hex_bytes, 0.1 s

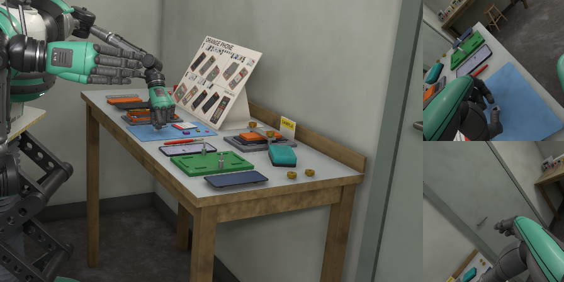R -179 187 1078, 60 20 78, 80 -9 -59, 96, tips 15 -12 123, 21 106 124, 4 106 125, -13 107 122, -28 104 102. L -148 523 1715, 0 100 1, -42 -1 91, 5, tips 17 -32 106, 18 -62 108, 6 -43 74, -10 -40 66, -22 -39 59. Camera 1354, 2 31 95, 100 -7 0

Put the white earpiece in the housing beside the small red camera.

800800800800800800000800800800800800800800800800800800800800800800803800815800800800F17800800800800800800800800800800800800800800800
